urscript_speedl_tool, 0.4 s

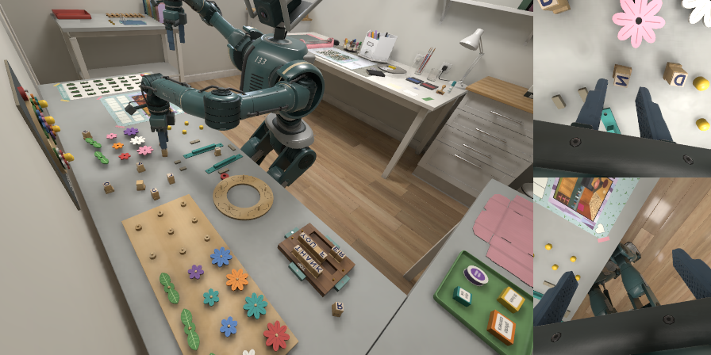R -344 316 1160, 0 100 1, 9 -1 100, 110. L -305 539 746, -1 100 -1, -17 1 98, 34. Base. Camera 598, 9 66 74, 99 -13 0

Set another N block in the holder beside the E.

speedl(in_tool([0.000, 0.000, 0.000, 0.00, 0.00, 0.00]), a=5) # right
rq_move(0) # right
speedl(in_tool([0.004, -0.003, 0.060, 0.00, 0.00, 0.00]), a=5) # left
rq_move(176) # left
set_base([0.000, 0.000, 0.000])
